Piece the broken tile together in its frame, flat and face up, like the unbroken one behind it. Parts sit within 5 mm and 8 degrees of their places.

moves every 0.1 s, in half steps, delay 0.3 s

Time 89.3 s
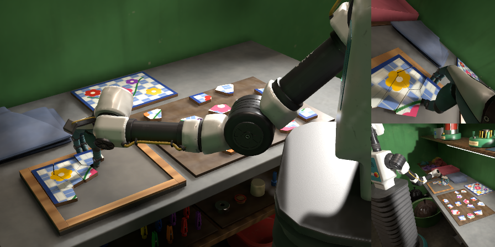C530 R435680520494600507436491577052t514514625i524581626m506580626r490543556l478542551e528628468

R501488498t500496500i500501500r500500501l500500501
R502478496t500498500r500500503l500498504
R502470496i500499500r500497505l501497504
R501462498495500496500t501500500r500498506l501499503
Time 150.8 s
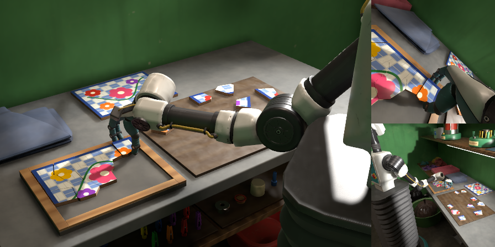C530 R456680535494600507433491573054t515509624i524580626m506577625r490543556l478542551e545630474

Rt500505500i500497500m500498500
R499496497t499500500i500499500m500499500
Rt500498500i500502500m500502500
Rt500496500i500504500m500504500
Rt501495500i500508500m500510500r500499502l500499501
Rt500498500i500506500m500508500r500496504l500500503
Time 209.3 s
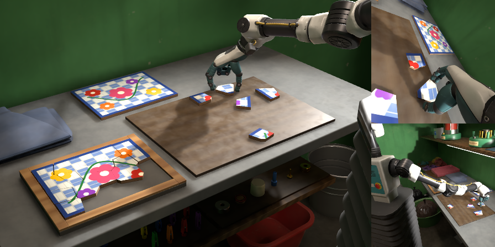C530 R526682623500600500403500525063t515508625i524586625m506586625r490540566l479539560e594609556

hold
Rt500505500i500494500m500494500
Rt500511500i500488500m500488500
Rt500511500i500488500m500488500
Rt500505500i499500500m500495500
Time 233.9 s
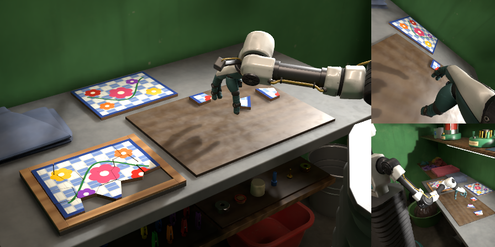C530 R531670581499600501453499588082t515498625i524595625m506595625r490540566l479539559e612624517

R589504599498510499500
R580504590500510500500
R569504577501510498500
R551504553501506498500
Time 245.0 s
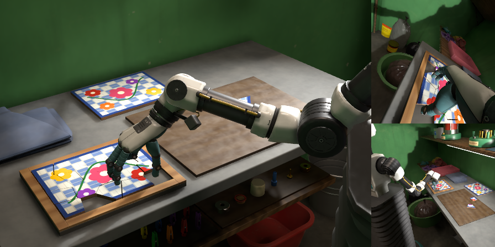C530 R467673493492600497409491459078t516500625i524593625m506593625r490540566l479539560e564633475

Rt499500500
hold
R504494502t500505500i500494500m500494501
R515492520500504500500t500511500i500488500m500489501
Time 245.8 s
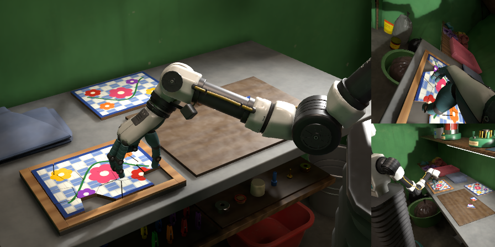C530 R470670497496600499408496462062t515508625i524585626m506585626r490540566l479539560e565633477

R574496603501520498500t500503500i500496500m500496500r500500501l500500501
R573498601500518500500t500503500r501500500l501500500
R573496602501520498500t500502500
R574496603501520498500t500503500i500498500m500498500r500500499
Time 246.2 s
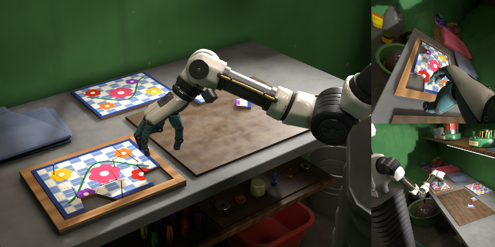C530 R485669519497600500403497474058t515510625i524583626m506582625r490540566l478540560e579635493

R573498602501520498500t500500499i500499500m501500500r499500500
R574500603500520500500i500501500
R573500602500520500500t500499500i500501500m500501500
R574500603501520498500
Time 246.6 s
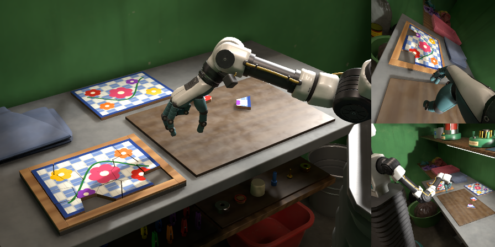C530 R500670541498600500401498488053t515513624i524581626m506581625r490540566l479540559e595630510

R574502603501520498500
R573502602501518498500
R573502602501518498500
R572504604500520500500
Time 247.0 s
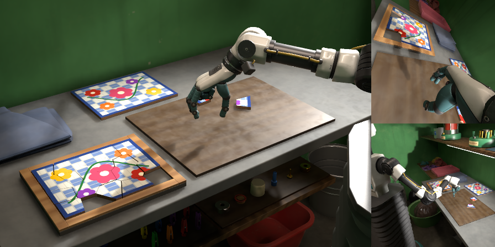C530 R517671566499600500400499505055t515512624i524582626m506581625r490540566l479540559e608619522

R571506602500520500500
R562506587501518498500
R551504568501514498500
R534506546501510498500
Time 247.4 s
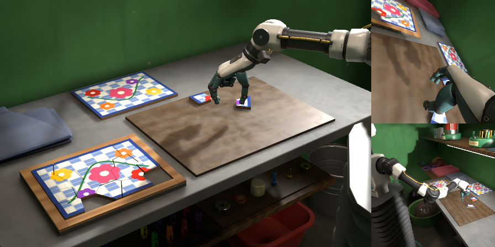C530 R530672586499600500401499517055t515512624i524582626m506581625r490540566l479540559e612610529

R522504529
R510502511
R504498500
hold
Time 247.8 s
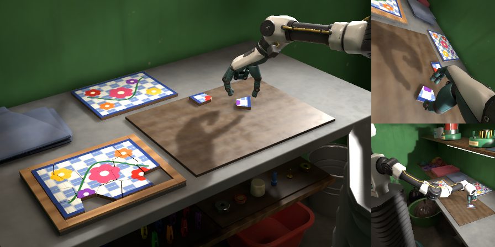C530 R538674598500600500403500524055t515512624i524582626m506581625r490540566l479540559e609607531

hold
R500496496500502500500
hold
R500496496
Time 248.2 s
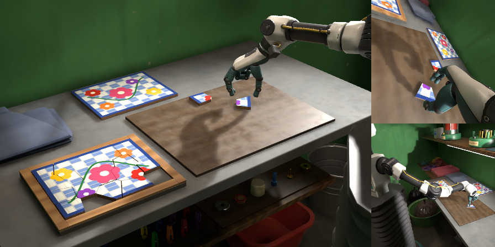C530 R538674598500600500403500524055t515512624i524582626m506581625r490540566l479540559e609607531

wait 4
R500494496
hold
hold
hold
R501516498
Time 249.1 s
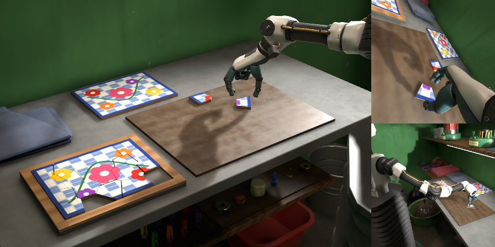C530 R538674598500600500403500525055t515512624i524582626m506581625r490540566l479540559e609608531

R503536499500498500500
R500538496
R500524496
R500510496
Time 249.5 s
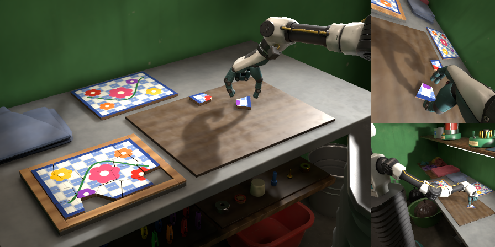C530 R538679598500600499403500524055t515512624i524582626m506581625r490540566l479540559e605609530

hold
hold
hold
Rt500512500i500488500m500488500
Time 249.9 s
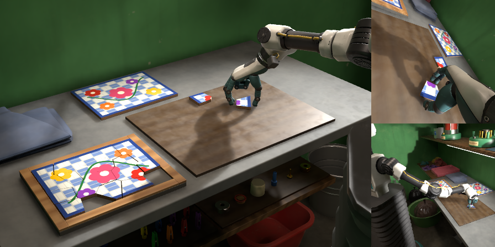C530 R538682598500600500403500524055t515512624i524582626m506581625r490540566l479540559e602610529

hold
Rt500512500i500488500m500488500
Rt500500499i500499500m500499500
Rt500505499i499498499m500498499r500500499
Rt500511498i499497499m500496498r500500497l500500497
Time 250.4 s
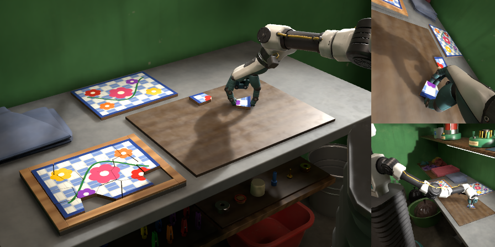C530 R538682598500600500403500524041t515517625i524572626m506574626r490540566l479540559e602610529

R502494496
R502488496i500496499r500500497
R502480495i500495499m500495499r500500497l501501498
R502470495l501501498
R502464496r500500497l501501498
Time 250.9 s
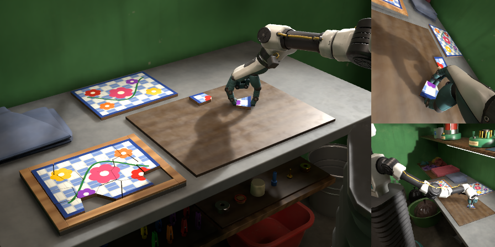C530 R538681598500600500403500524039t515519625i524572625m506574625r490540562l479540557e603610529

R502462496r500501497l500500498
R500468496
Rr500501497l500500498
hold
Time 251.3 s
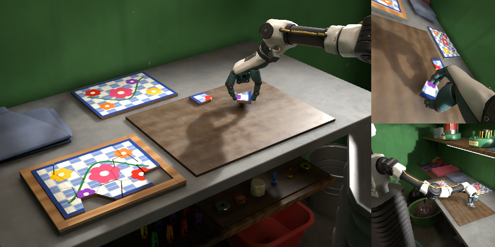C530 R538676598500600500403500524039t515519625i524572625m506574626r490540560l479541554e607608530

hold
Rt501510498r500501499l500501499 B501499503
B502495513
B505489528
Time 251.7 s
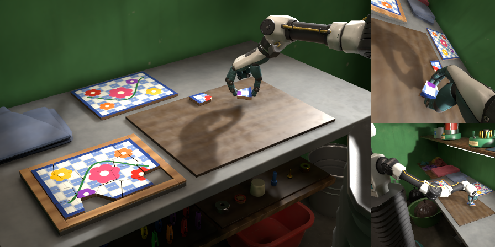C530 R538674598500600500403500524039t515519625i524572625m506574626r490541557l478541552e608607531

Rt501509499r500502499l500500499 B508483542
B510479553
B511475562
B513473568
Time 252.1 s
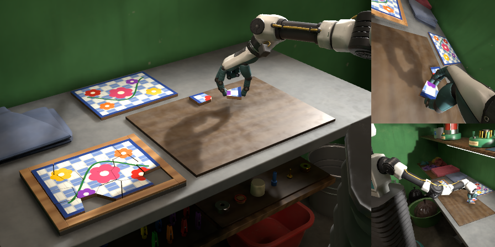C530 R524674597500600500401500517039t515519624i524572625m506574626r490542556l478542551e598607536

B514472572
B513473571
B513474567
B512477561
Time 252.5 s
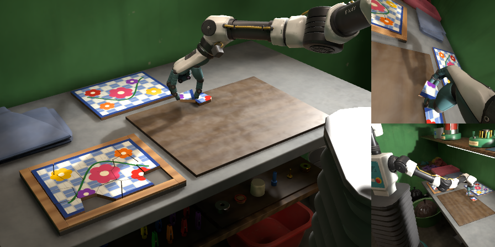C530 R485674591500600499400500496039t516518624i524572625m506574626r490543556l478542551e571607546

R502492495502500501500 B510480553
B507484541
B504489527
B502495512
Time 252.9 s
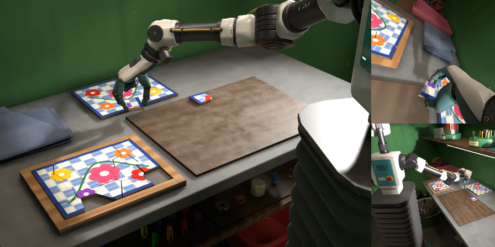C530 R451674578500600500403500477039t516518624i524572625m506574626r490543556l478542551e545607550

hold
hold
hold
hold
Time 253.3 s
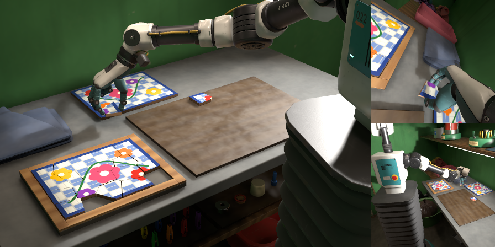C530 R443674573500600500404500473039t516518624i524572625m506574626r490543556l478542551e538607551

hold
hold
hold
hold
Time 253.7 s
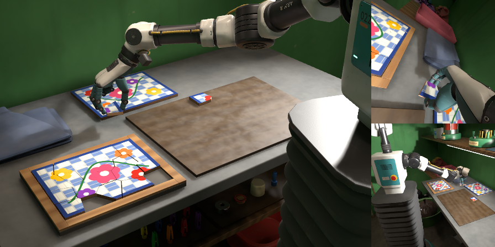C530 R443674573500600500404500473039t516518624i524572625m506574626r490543556l478542551e537607550

hold
hold
R503492484500506500500
R502488470500512500500
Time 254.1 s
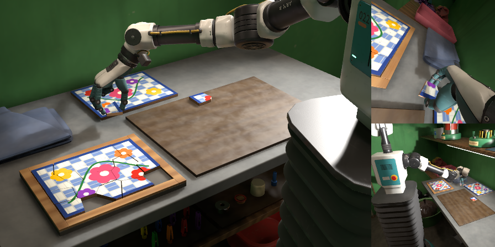C530 R443674573500600500404500473039t516518624i524572625m506574626r490543556l478542551e538607550

R503488453501518503500
R504488438501524503500
R505492425499528502500
R503492420499530502500
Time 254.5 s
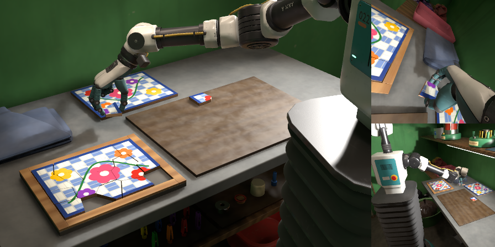C530 R443673567499600501402499482039t516518624i524572625m506574626r490543556l478542551e542608552

R501494409499536502500
R502496398499542502500
R502496387499548502500
R502494378501550503500
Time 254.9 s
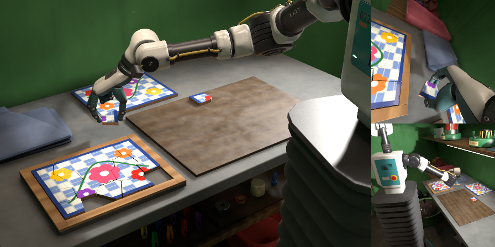C530 R444672552498600500400498502039t516518624i524572625m506574626r490543556l478542551e549615549

R501496371501554503500
R499500368503554503500
R500502367503554503500
R503504366502556501500
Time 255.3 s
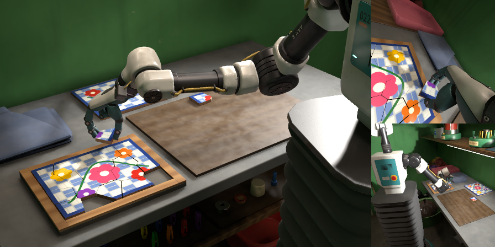C530 R444672524496600501409496542039t516518624i524572625m506574626r490543556l478542551e549634526

R503504366502556501500
R503504366504554502500
R502504383504546502500
R501506404502538501500
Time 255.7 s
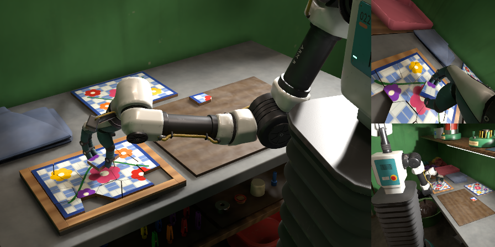C530 R445673499496600503430495571039t516518624i524572625m506574626r490543556l478542551e543642488

R502508435502528501500t499510498i499496499
R503506460502518501500
R503504479
hold
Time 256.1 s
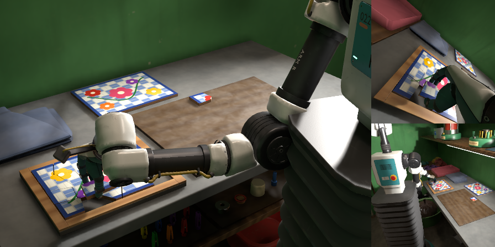C530 R445675479496600506453493588039t516519624i524572625m506574626r490543556l478542551e538637467

hold
hold
hold
hold
R502498501t501509499
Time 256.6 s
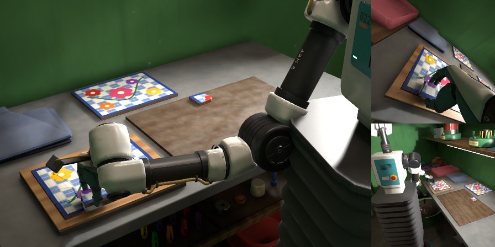C530 R445675476496600507456492589039t515519624i524572625m506574626r490543556l478542551e537636465

hold
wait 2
R504502500
R506506501497500501500
R504508500
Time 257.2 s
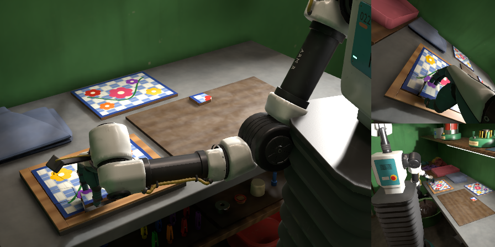C530 R445676477496600507456492589039t515518624i524572625m506574626r490543556l478542551e537636465

R503508499
hold
R500500500
R499496502
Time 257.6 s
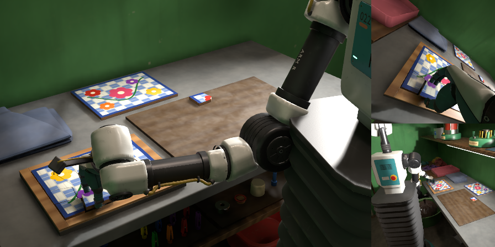C530 R445678477496600505456493589039t515518624i524572625m506574626r490543556l478542551e538637466

R496496505
R498496504502500501500
R500496500504500502500
R503498497504500502500
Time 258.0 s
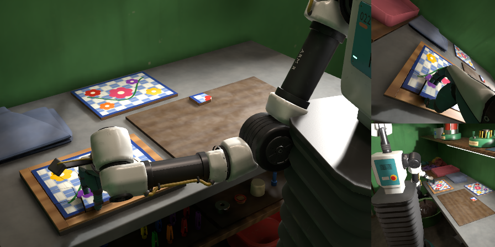C530 R445679478496600505456493589039t515518624i524572625m506574626r490543556l478542551e537636466

R503498497504500502500
hold
hold
Rt500507499i500497500
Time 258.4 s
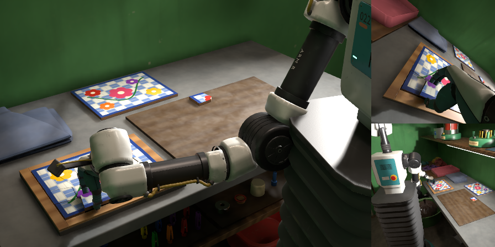C530 R445678478495600508456491589039t516519624i524572625m506574626r490543556l478542551e537636466

R503500499t500502500i500499500m500499500
Rt500499500i500501500m500501500
Rt500497500i500503500m500503500
R501496498t500494500i500505500m500505500
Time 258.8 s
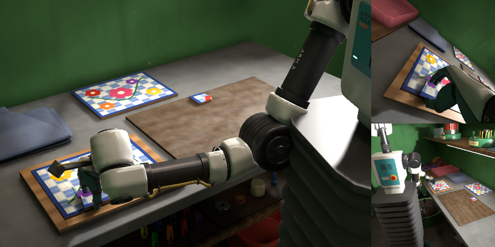C530 R445678478495600508456491589040t516518624i524572625m507574626r490543556l478542551e537636466

R501490498
R501480498
R503470499500500500500t500499500i500502500r500499502l500499501
R503464499495500496500t500501500r500498506l501498505
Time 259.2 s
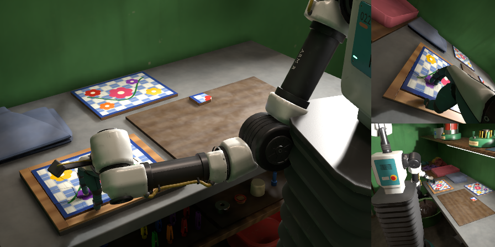C530 R444678478495600508456491589050t516513624i524577625m507579626r490543556l478542551e537636466

R503466499490500493500r500498504l501499504
R500478500491500496500r500498507l501499506
Rt499501500
Rr500499505l500499504
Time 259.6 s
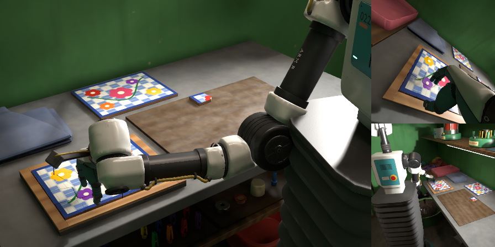C530 R445672478498600503456496590051t516514624i524579625m507580626r490541560l478540555e536636466

Rl500500502
Rm500500499
R510494513500502500500t500493500i500507500m500506499
R522490538500504500500
R537488569500508500500m500505500
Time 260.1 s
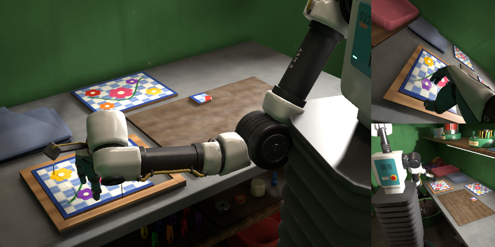C530 R444672478498600503456497590050t515514624i524579625m507580626r490540566l478539559e535636466

R551490597498514499500t500498500
R558492611498518499500
R560494616500520500500
R559494614500520500500
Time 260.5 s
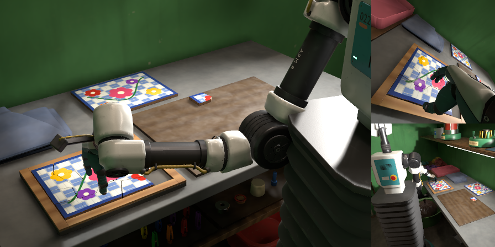C530 R449670488498600502460497591063t515508624i524585625m507585625r490540566l478539559e540640476

R559496614501524498500
R559496614501526498500
R558496616500528500500
R558498616500530500500
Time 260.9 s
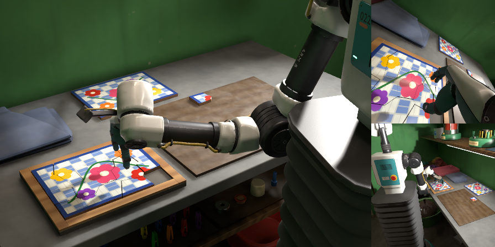C530 R461670513498600501473498596063t515508624i524586625m507585625r490540566l478539559e547643498

R558498616501532498500
R558498616501534498500
R558498616500536500500
R557500613498538499500
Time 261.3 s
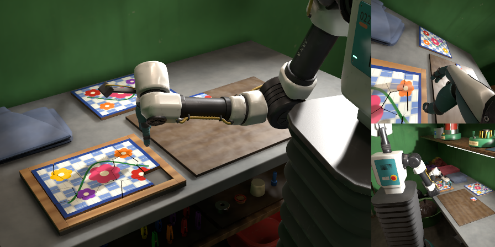C530 R475670541499600501497499600063t515508624i524586625m507585625r490540566l478539559e555636525

R558500616498542499500
R555500612500542500500
R555500612500544500500
R556500610498546499500
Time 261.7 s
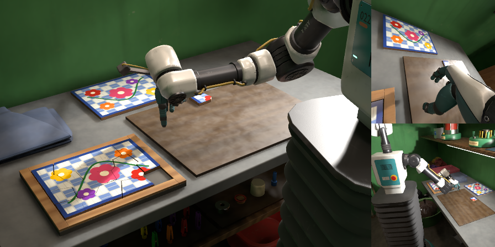C530 R485671562500600501520499598063t515508624i524586625m507585625r490540566l478539559e561614553

R553500607498548499500e439344534
R548500603500546500500e452410509
R544498592500542500500
R540498573500534500500
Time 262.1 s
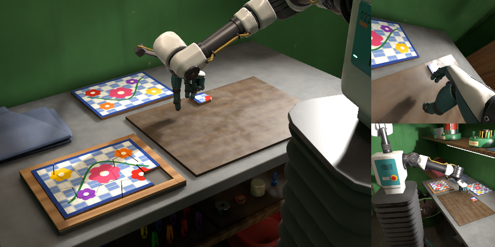C530 R497673586500600500550500586063t515508624i524586625m507586625r490540566l478539559e553579567

R532502547500524500500
R522502525501514498500
R512500508501506498500
hold
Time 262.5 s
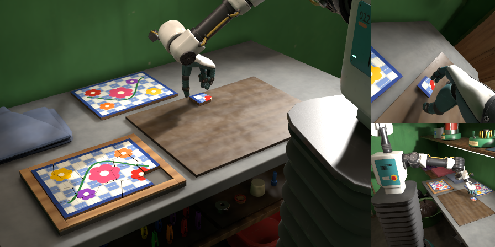C530 R505674605499600499573501568063t515508624i524586625m507586625r490540566l478539559e554583567

hold
hold
hold
hold
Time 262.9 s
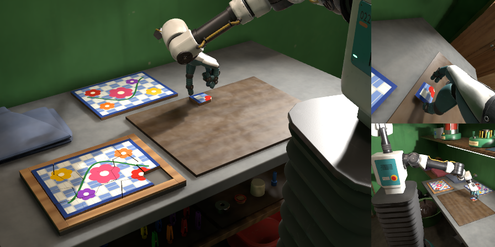C530 R506675607500600500575500566063t515508624i524586625m507586625r490540566l478539559e555587566

R502492496
hold
R502492495
hold
hold
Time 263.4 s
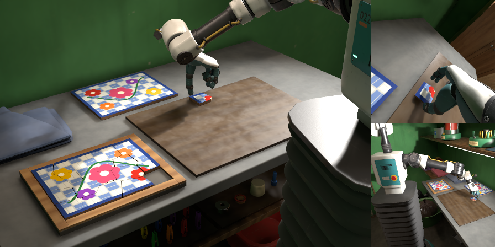C530 R506675607500600500575500566063t515508624i524586625m507586625r490540566l478539559e555586566

hold
R503512499
R503532499
R504536495
